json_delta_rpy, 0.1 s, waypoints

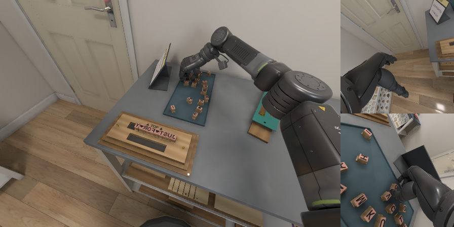R 713 -221 27, 21 -2 -98, 10 100 0, 7, tips 15 31 124, 16 63 125, 7 43 73, -10 40 65, -21 39 59. L 385 334 276, 0 0 -100, -100 0 0, 96, tips 15 12 123, 21 -106 124, 4 -106 125, -13 -107 122, -28 -104 102. Base. Head -12 35. Camera 200 -17 404, 64 -17 -75, -20 -98 5

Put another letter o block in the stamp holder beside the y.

{"right": {"position": {"x": 0.1, "y": -0.4, "z": 6.1}, "grip": 0.00, "thumb": {"thumb_x": 1.0, "thumb_y": 13.0, "thumb_z": -4.0}, "index": {"index_x": 1.8, "index_y": -11.7, "index_z": -3.6}, "middle": {"middle_x": 0.0, "middle_y": 0.1, "middle_z": -4.2}, "ring": {"ring_x": 0.0, "ring_y": 0.0, "ring_z": -4.2}, "little": {"little_x": 0.6, "little_y": 0.0, "little_z": -2.5}}, "left": {"position": {"x": 0.0, "y": 0.4, "z": -0.1}, "rotation": {"roll": 0.0, "pitch": -0.1, "yaw": 0.0}}, "base": {"forward": 0.5, "left": 0.2, "turn_left": 0.0}, "head": {"pan": 0.1, "tilt": -0.1}}
